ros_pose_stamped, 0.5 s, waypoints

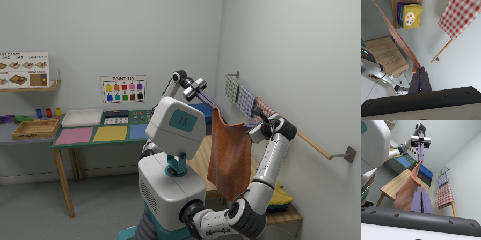R 346 -122 549, 31 86 -41, 88 -9 47, 3. L 348 111 549, 29 -87 -41, 88 7 47, 3. Base. Camera -377 -773 1024, 46 77 -44, 86 -50 2
right_pose: {position: {x: 0.3457, y: -0.1217, z: 0.5492}, orientation: {x: -0.534, y: -0.650, z: -0.510, w: 0.181}}
right_gripper: {position: 0.0030}
left_pose: {position: {x: 0.3481, y: 0.1110, z: 0.5494}, orientation: {x: 0.657, y: 0.523, z: -0.188, w: 0.509}}
left_gripper: {position: 0.0032}
base: {forward: 0.0000, left: 0.0000, turn_left: 0.000}

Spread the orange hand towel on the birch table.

right_pose: {position: {x: 0.3457, y: -0.1217, z: 0.5494}, orientation: {x: -0.534, y: -0.650, z: -0.509, w: 0.182}}
right_gripper: {position: 0.0000}
left_pose: {position: {x: 0.3480, y: 0.1111, z: 0.5494}, orientation: {x: 0.657, y: 0.524, z: -0.188, w: 0.509}}
left_gripper: {position: 0.0047}
